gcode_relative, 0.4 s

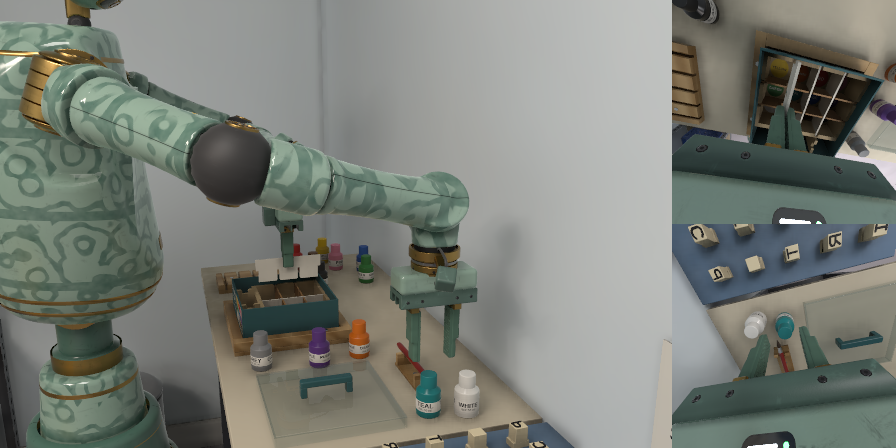R 517 -416 907, -1 -1 -100, -100 0 1, 42. L 391 20 922, 0 1 -100, 0 -100 -1, 2. Base. Camera 181 -1192 1299, 24 94 -24, 97 -25 -2

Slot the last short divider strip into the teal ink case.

T2 G91 G1 X-0.1 Y-0.7 Z-14.0 A0.0 B-0.2 C0.3 S0.0
